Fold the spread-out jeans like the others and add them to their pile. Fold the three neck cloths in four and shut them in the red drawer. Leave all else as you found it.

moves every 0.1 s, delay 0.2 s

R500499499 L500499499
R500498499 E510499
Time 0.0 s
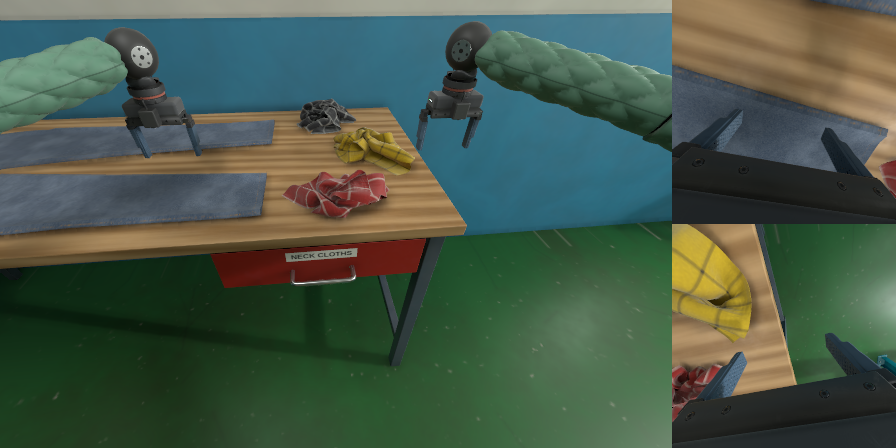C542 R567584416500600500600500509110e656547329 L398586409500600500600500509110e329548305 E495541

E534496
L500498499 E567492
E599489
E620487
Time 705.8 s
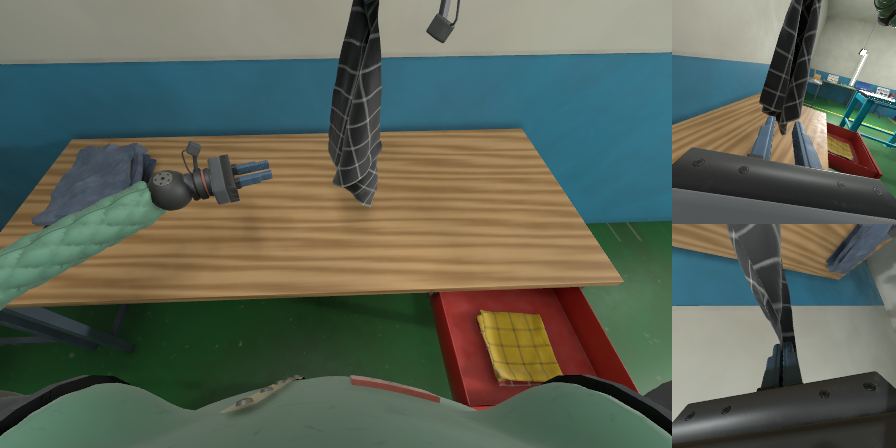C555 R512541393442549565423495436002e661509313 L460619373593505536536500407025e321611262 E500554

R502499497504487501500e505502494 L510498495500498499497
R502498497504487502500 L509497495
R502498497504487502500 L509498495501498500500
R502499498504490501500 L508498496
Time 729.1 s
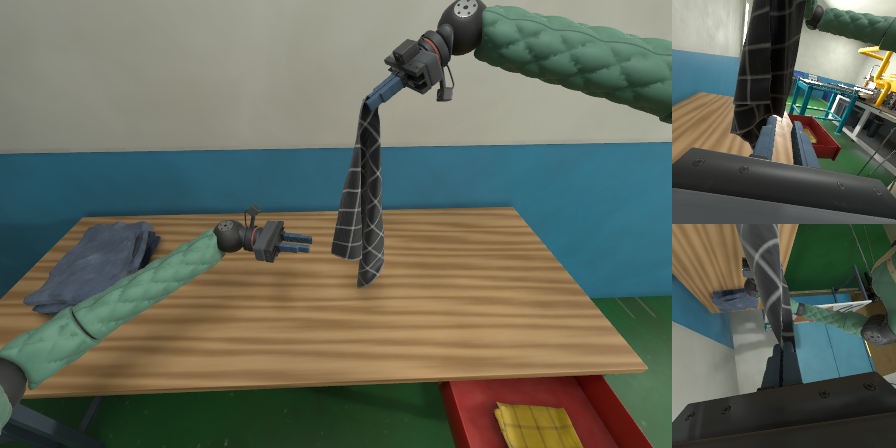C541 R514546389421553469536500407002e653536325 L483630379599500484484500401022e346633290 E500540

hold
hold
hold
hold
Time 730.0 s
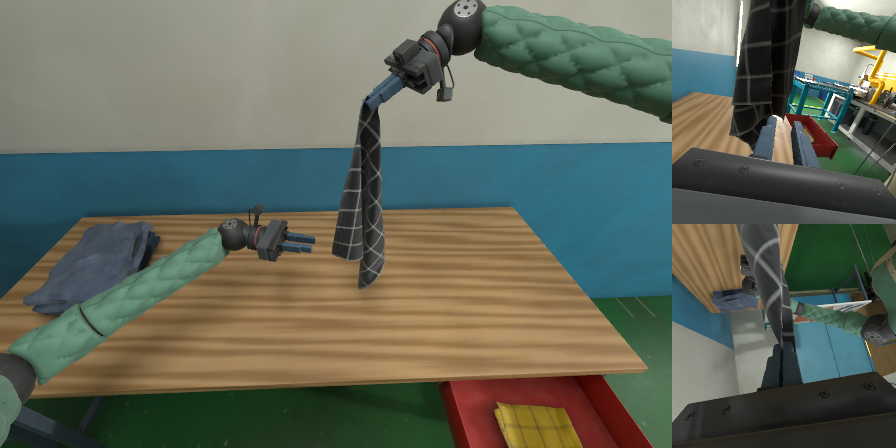C541 R514546389421553469537500407002e653536325 L484631379598500482482500402022e348634293 E500540

hold
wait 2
L505498497
L510498496e507501509
L516497494
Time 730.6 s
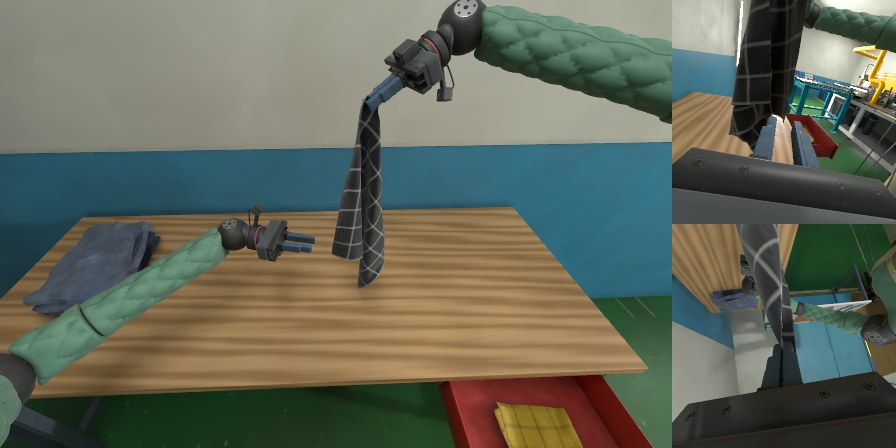C541 R514546388421553469536500407002e653536325 L484631380598500482482500402022e348634293 E500540

L519497493
L519498493
L517497495
L515498495
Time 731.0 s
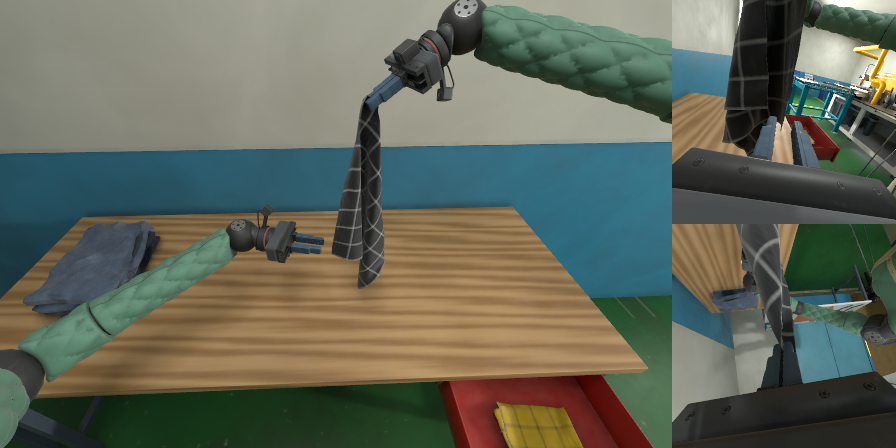C541 R514546388421553469537500407002e653536325 L491630378598500482482500402022e350634295 E500540

L514499496e511503509
L513499496e510502510
L512498496
L509498498
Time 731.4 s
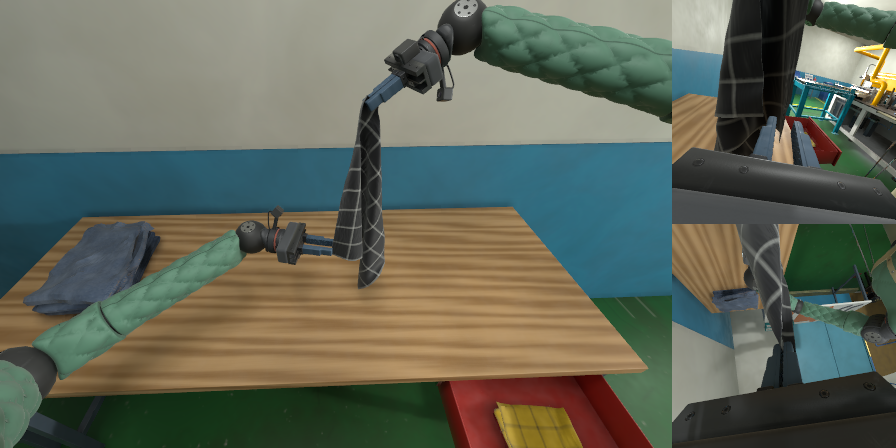C541 R514546388421553469537500407002e653536325 L498630376598500482482500402022e353636297 E500540

L506498499
hold
hold
L499499498500500500491
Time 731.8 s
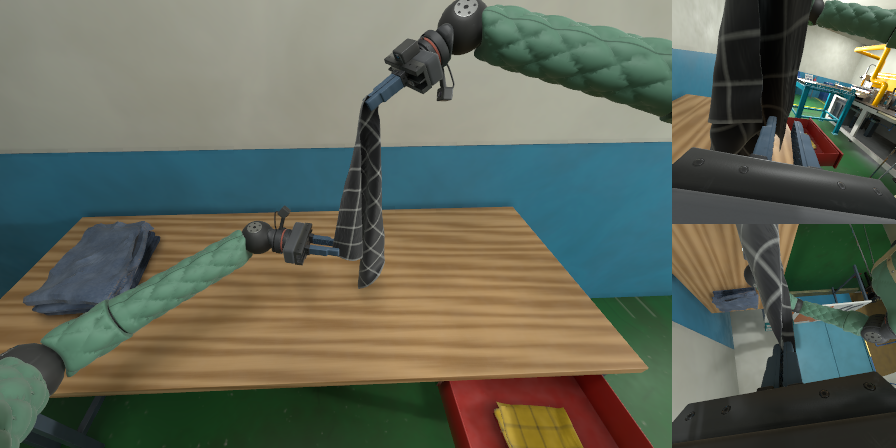C541 R514546388421553469536500407002e653536325 L502630376598500482482500402022e355637299 E500540

hold
hold
hold
L500499499500500500487
hold
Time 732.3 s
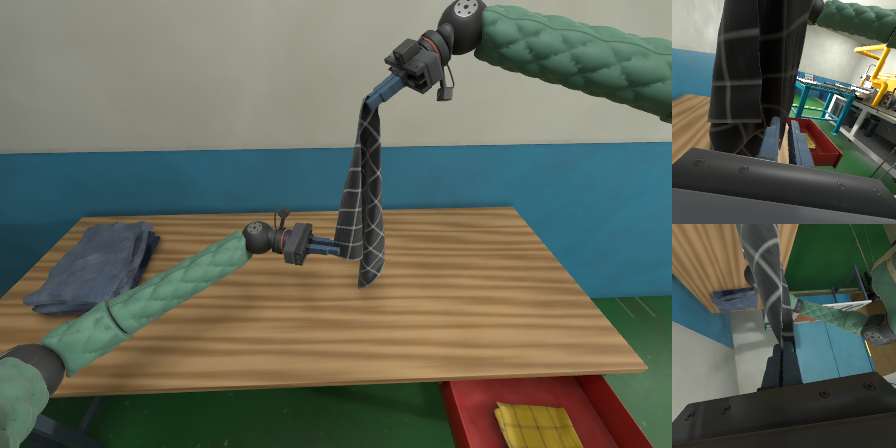C541 R514546388421553469536500407002e653536325 L502630375598500482482500402013e355637299 E500540

hold
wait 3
L499498498
hold
hold
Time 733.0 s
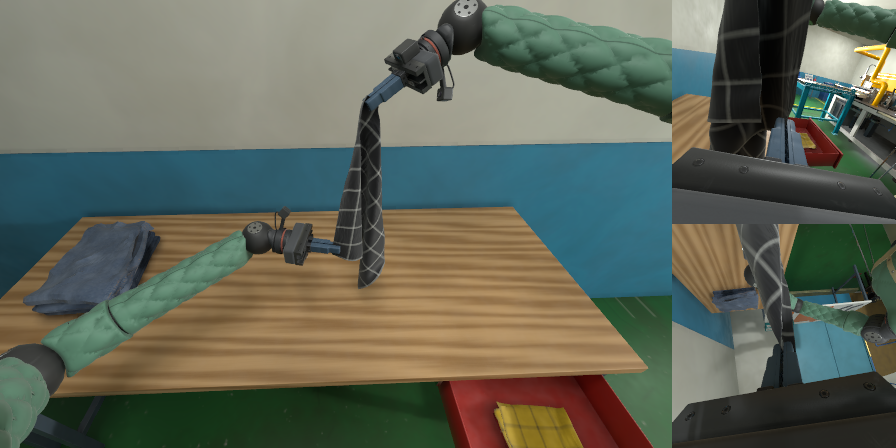C541 R514546388421553469537500407002e653536325 L502630375598500482482500402002e355637299 E500540

L500498499
hold
L499499499501500501500
R501501497500501502500 L492499498501500503500
R502505495500502503500 L484499498501499507500
R504509492499502505500e505525499 L476499497501498511500e478473502
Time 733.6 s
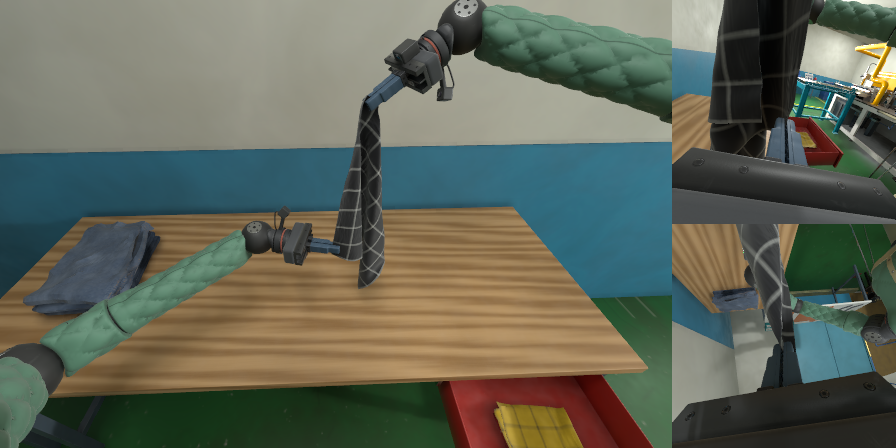C541 R514546388421553469536500407002e653536325 L501630375598501482482500402002e355636299 E500540

R506512490498503506500e508535497 L469499496502498514500e472464501
R508515490497504506500e510533494 L467497496502498515500e472462500
R508514490498503506500 L469496496502498515500e475464500
R508514490498503507500e509529492 L471495495502498516500
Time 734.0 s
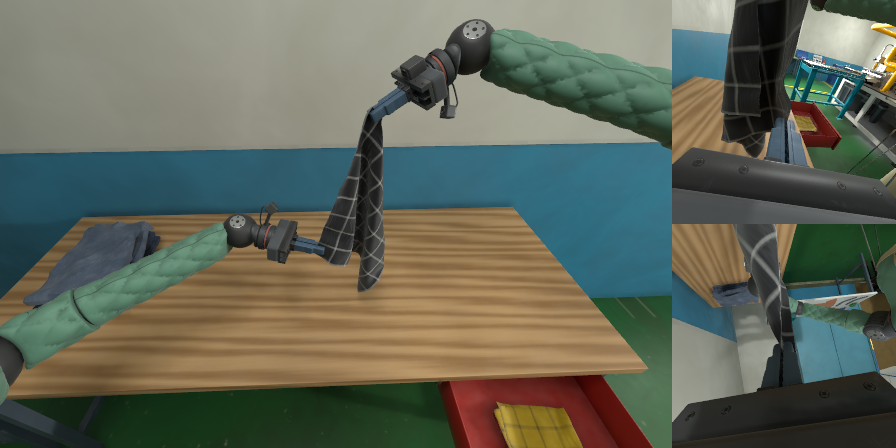C541 R516552386416546472532500405002e658545321 L490630374597518485485499401002e345625297 E500540

R508515489498503507500e508534491 L472494494503498516500
R509517488498503507500e510529488 L474493494503498515500
R510517488498504507500e509526487 L475492493502498516500
R510517488498504507500e510530485 L478490492501498516500
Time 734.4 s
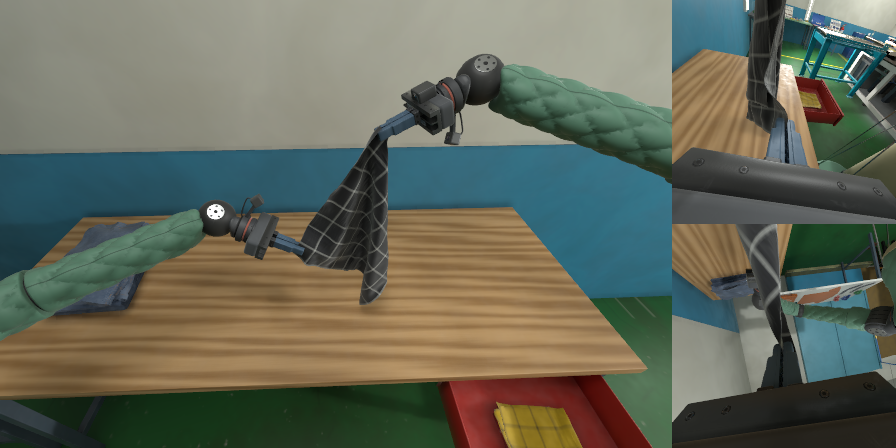C541 R520559382411537474528501404002e663557315 L477629373591541489488500401002e333608296 E500540

R510516487498504507500e507535485 L480487492501497515500
R511520486498504508500e507543482 L480488489501497516500
R512518486499504509500e507537480 L481483488501498516500
R513520485498504508500 L481481486501498515500
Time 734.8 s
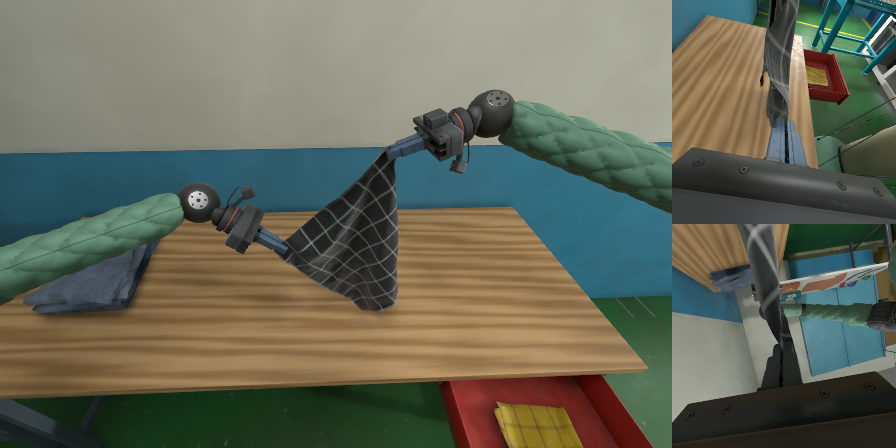C541 R524567377406526479522500402002e669569307 L467624370579561494493500400002e326594294 E500540

R512519484498504508500 L483478486501498515500
R512520484499504508500 L484478485500498516500
R511521484499504508500 L486478485500498516500
R510521485499504509500 L489478487501498515500
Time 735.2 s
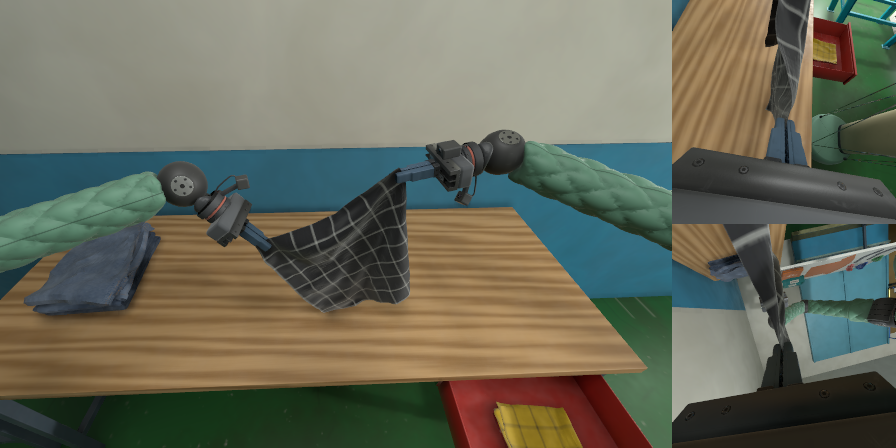C541 R529576371402514484516500401002e675580295 L459616364563578497496500400002e322583293 E500540

R509521486499504509500 L492480489501498515500
R507519487499503508500 L494483491500498514500
R505516489499503507500 L495485493500498512500
R504514490499503506500e498526486 L495486493500499510500
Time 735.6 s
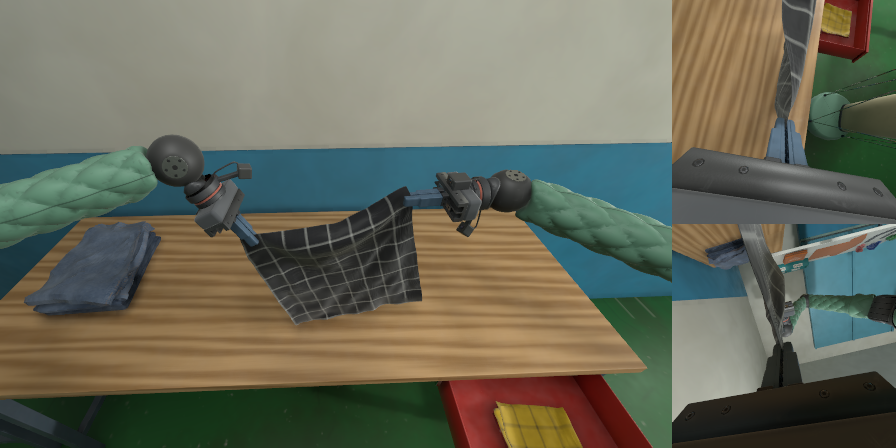C541 R533586365400501490510500400002e679588284 L455608360544590500499500400002e322575297 E500540

R504515489499502506500e495535484 L496487493500499510500
R504515489500502507500e493538483 L496487493499499511500
R504515489500503507500e492537482 L496486493499499511500
R503514490500503506500e491533484 L497488494500499509500
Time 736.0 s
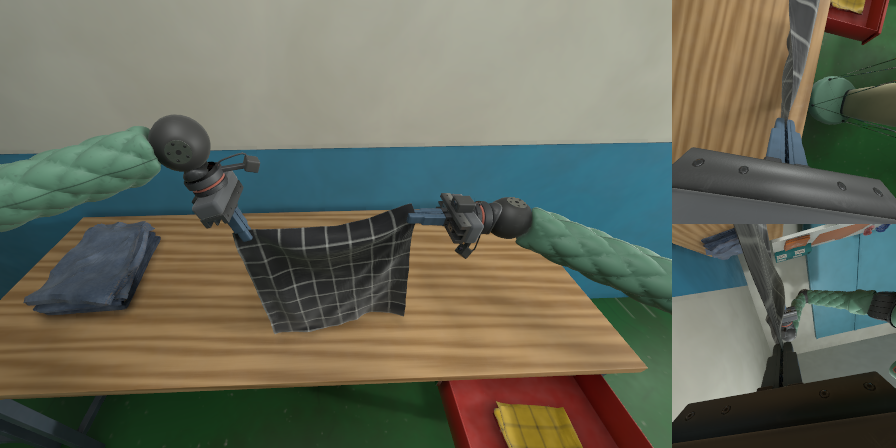C541 R536593361401491494506500400002e679598275 L453602357528596501501500400002e324570302 E500540

R501511492500502505500e491527489 L498490496500499507500
R500505495e493517496 L498494497500500504500
hold
hold
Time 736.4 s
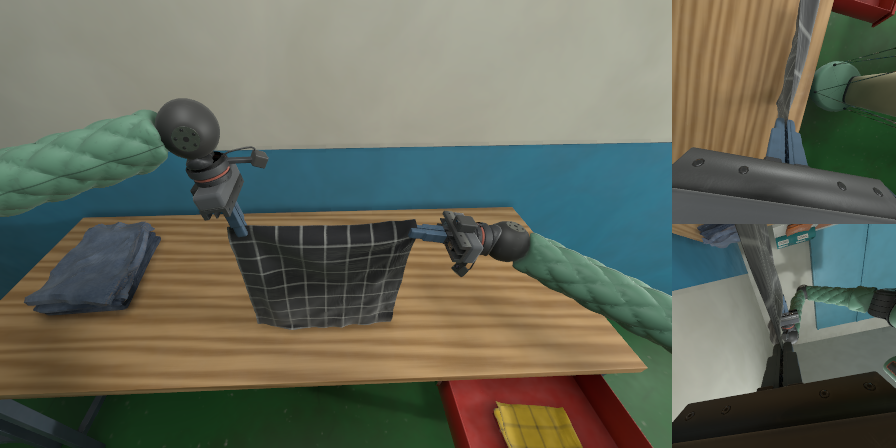C541 R537599357402483498502500400002e677610267 L452598355516599501503500400002e327566308 E500540

L499499499
hold
hold
R498498499
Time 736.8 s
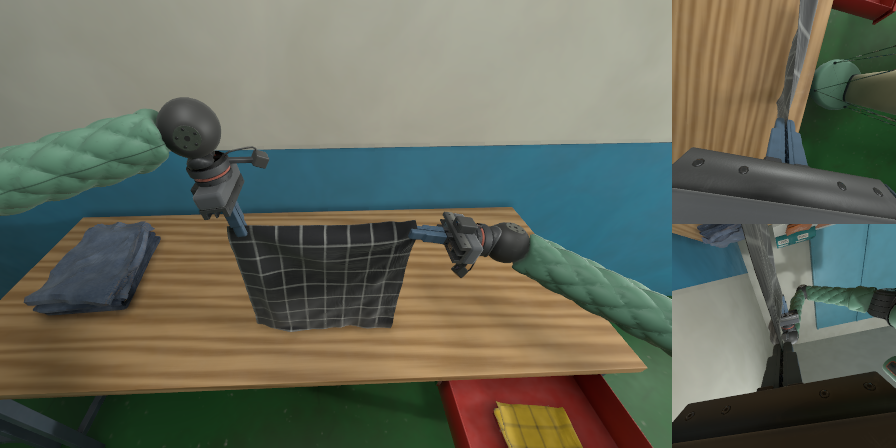C541 R537599357401483497503500400002e677611266 L452598355516599500502500400002e328566309 E500540

hold
hold
hold
hold
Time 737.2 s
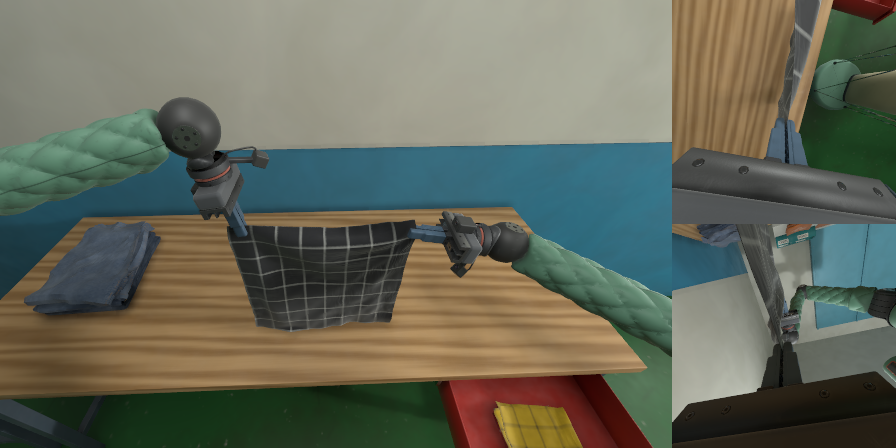C541 R536599358401483497503500400002e676612266 L452598355516599500502500400002e328566309 E500540

hold
hold
hold
hold
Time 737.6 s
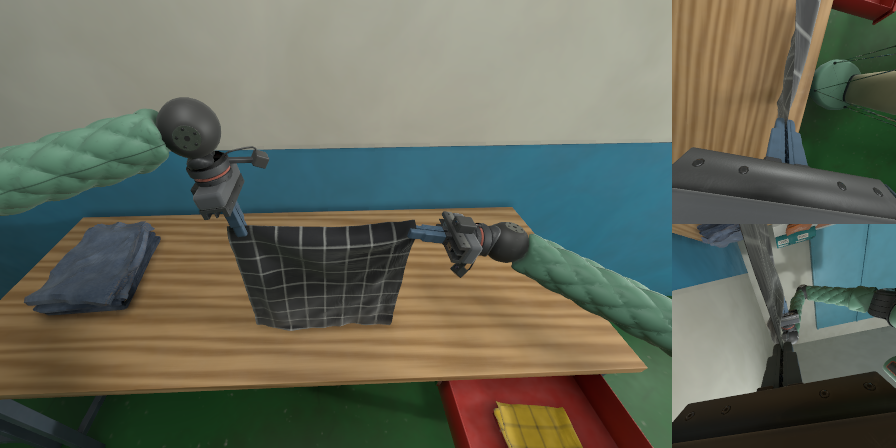C541 R536599357401483497503500400002e676612266 L452598355516599500502500400002e328566309 E500540

hold
hold
hold
hold
hold
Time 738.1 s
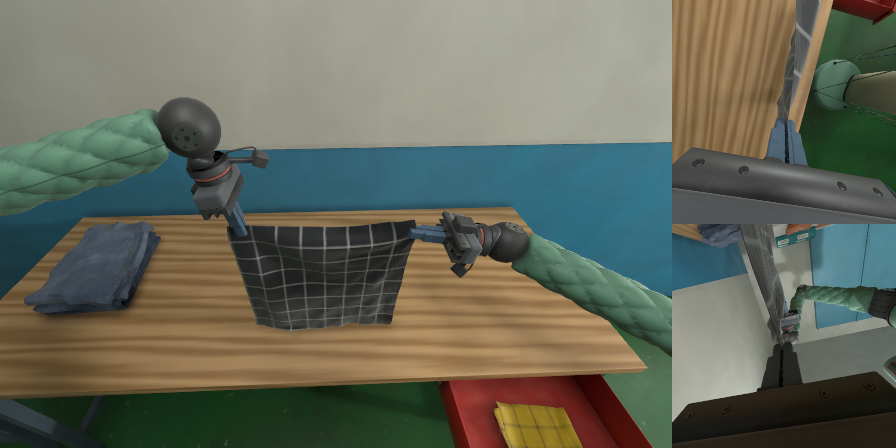C541 R536599357401483497503500400002e676612266 L452598355516599500502500400002e328566309 E500540

hold
E500507
E500527
E500549
E500557
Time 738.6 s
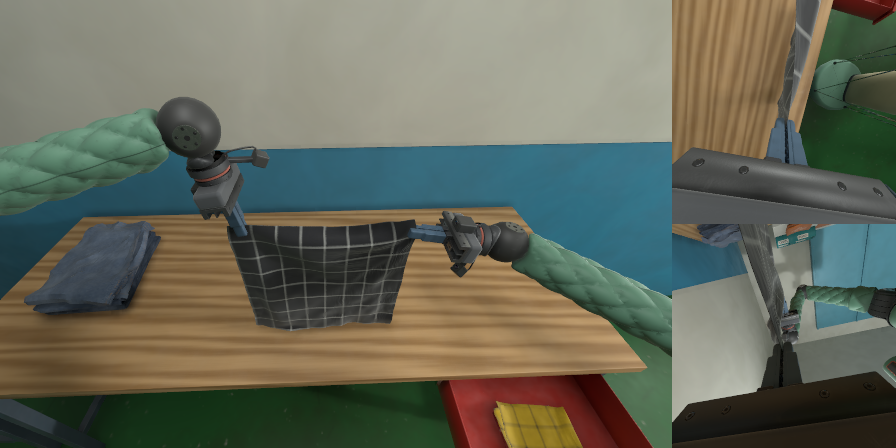C541 R536599358401483497503500400002e676611266 L452598355516599500502500400002e328566309 E500540

E500544
hold
hold
hold
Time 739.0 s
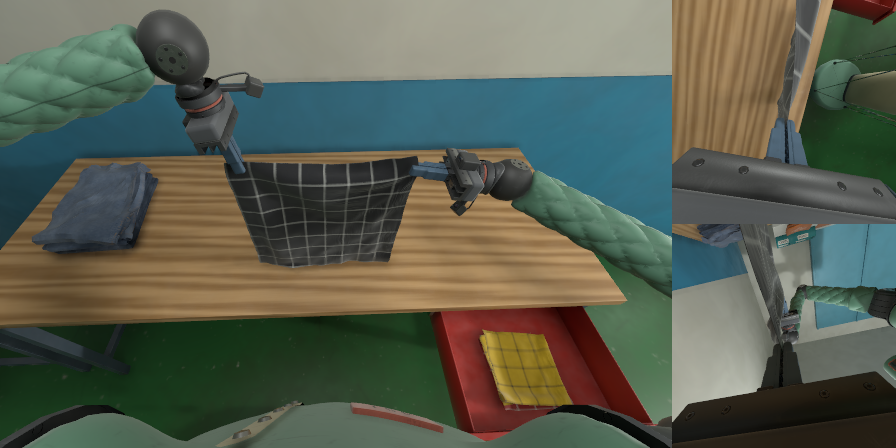C553 R536594360401483497503500400002e676607269 L452593358516599500502500400002e328561311 E500552

hold
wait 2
R499502498 L499502499
R499505498e494512501 L499505498
R500509498e492516499 L499509498
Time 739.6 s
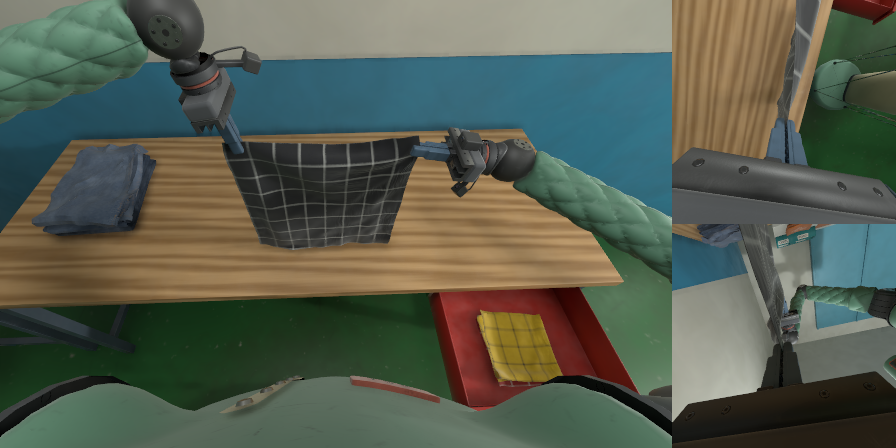C555 R536593361401483497503500400002e676606269 L452592358516599500502500400002e328561311 E500554

R500511498500500499500e493515498 L499511498
R500512498e493514499 L499512498
R500511499500500499500e492515500 L499512499
R500511501500500499500e491515501 L499510501
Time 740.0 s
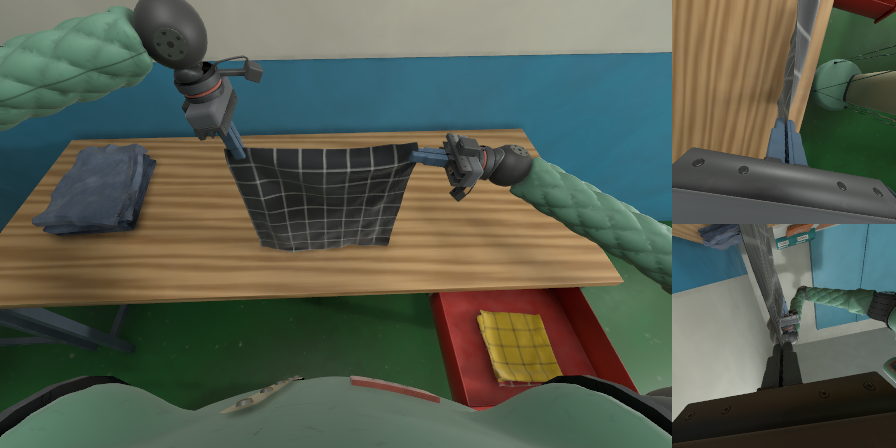C555 R536598360401483497503500400002e675611268 L452597358516599500502500400002e328562311 E500554

R500510504e490515503 L499510503
R499509509500501499500e487519505 L499509508
R498509514e482525508 L499509514
R499508520500500499500e479527512 L499508520
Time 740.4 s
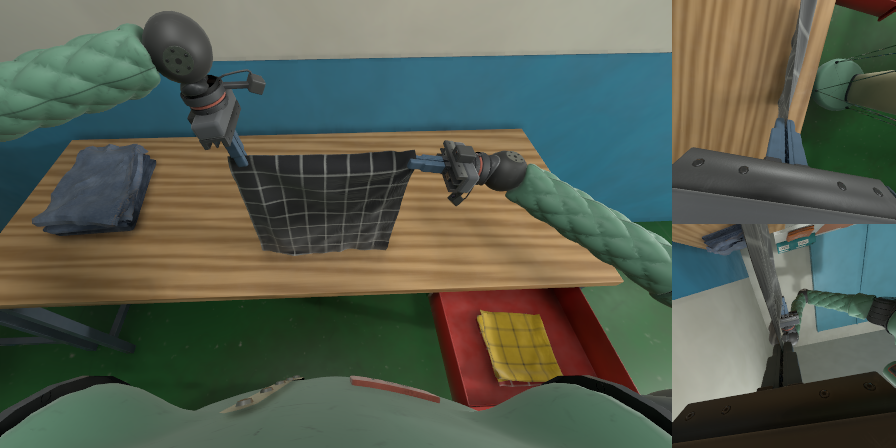C555 R537603361401485497503500400002e672616266 L451602359516599500502500400002e328565310 E500554

R499508523500500498500e476527515 L499508523
R499508525e472530515 L498508526
R499508526e473526518 L498508527
R499508526e479515521 L499508526
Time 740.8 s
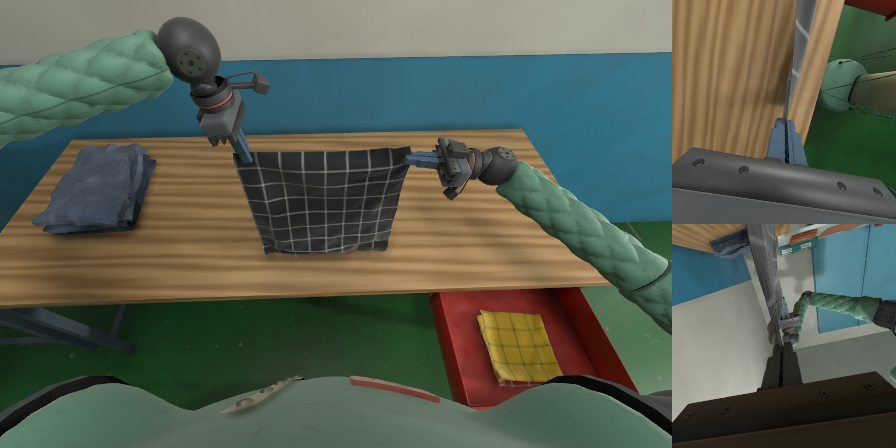C555 R536607370401486497503500400002e665626269 L451606367516599500502500400002e330567313 E500554

R499509526500500499500e483508523 L499509525
R499511524500500498500 L499511524
R499513523 L499513523
R499514523501501499500 L499514523e510505511
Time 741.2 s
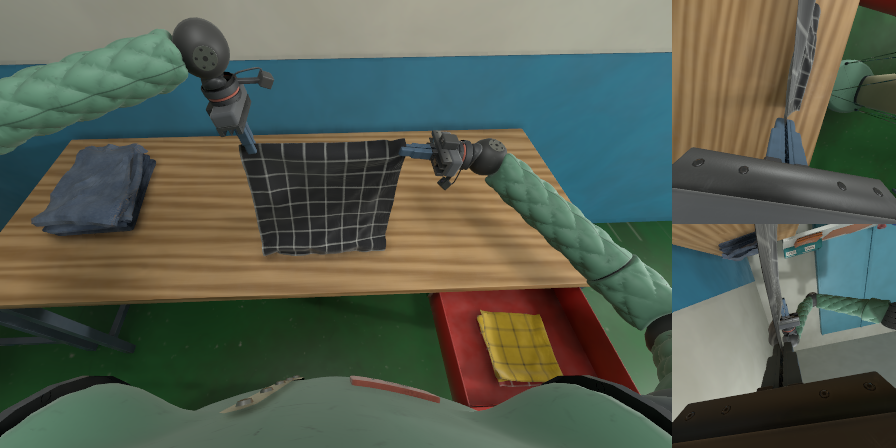C555 R536612382401487497503500400002e656633276 L451611379516599500502500400002e333569316 E500554

R499515523501501499500 L499515523
R499516524500501498500 L499516524
R499518524 L500517524
R500518524500500499500 L499518524
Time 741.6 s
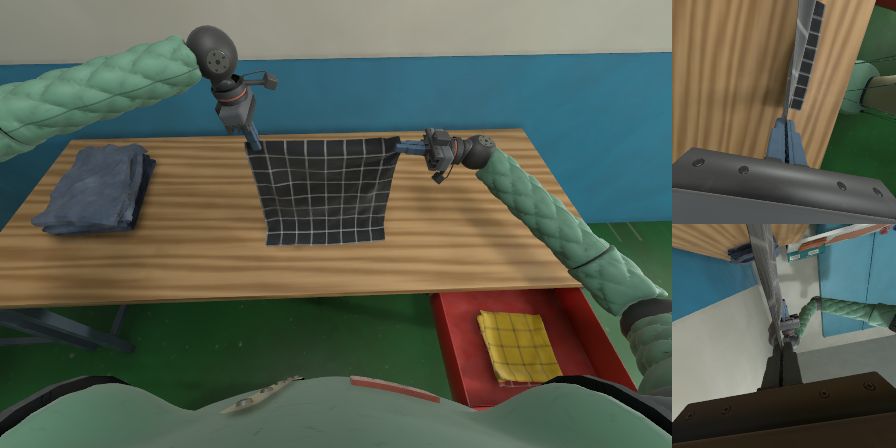C555 R536618392401489498502500400002e651636283 L450617390516599500502500400002e337571320 E500554

R499518523500500499500 L499519523
R499517523500500498500 L499518522
R499518522 L499518522
R500518521 L500518521
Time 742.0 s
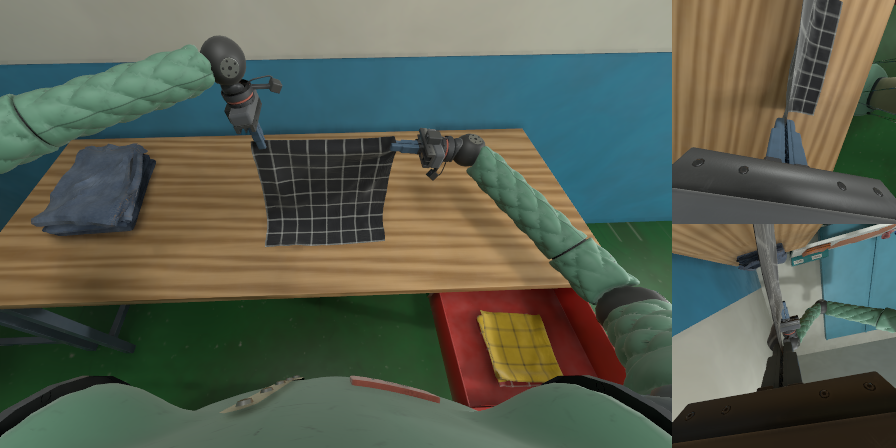C555 R536627403400490497503500400002e644638290 L450626401516599500502500400002e341575323 E500554

R499518521500501499500 L500518521
R499519521 L499519521e516508513
R499519521501500498500 L499519521
R500520521e479498524 L499519521
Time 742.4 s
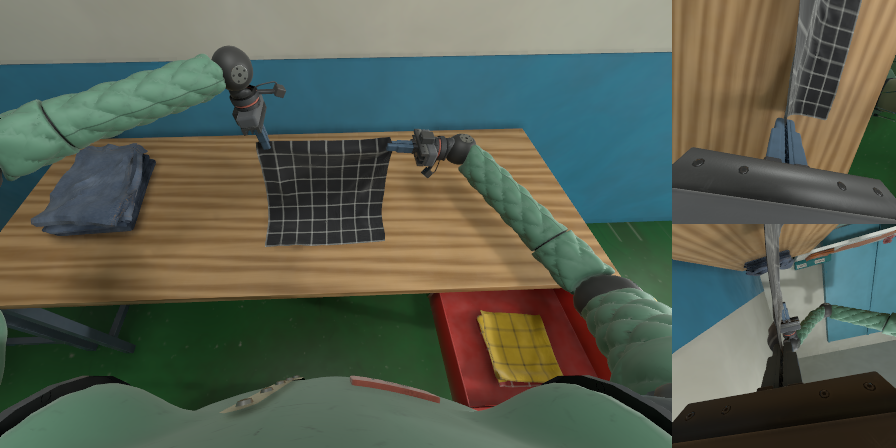C555 R535636413400492497503500400002e637640296 L450635411516599500502500400002e346579327 E500554

R499520521 L500520521
R499520521500501499500 L499520520
R499520519 L499520519
R500516515 L500516515
